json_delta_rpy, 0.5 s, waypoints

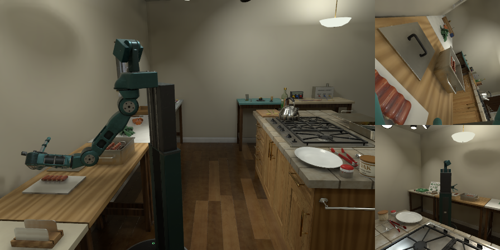R 477 -305 157, -58 -79 -18, -75 44 49, 148, tips 0 -107 139, 99 57 134, -93 54 139. Base. Camera 484 1332 685, -49 -84 -24, -86 51 -3

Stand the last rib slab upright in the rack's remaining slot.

{"arm": {"position": {"x": -0.1, "y": -0.4, "z": -84.9}, "rotation": {"roll": -0.4, "pitch": -0.3, "yaw": 0.0}, "thumb": {"thumb_x": 0.0, "thumb_y": 5.2, "thumb_z": 2.2}, "index": {"index_x": -10.0, "index_y": -6.4, "index_z": 6.8}, "middle": {"middle_x": 5.2, "middle_y": -2.4, "middle_z": 1.3}}, "base": {"forward": -0.2, "left": 0.0, "turn_left": 0.0}}
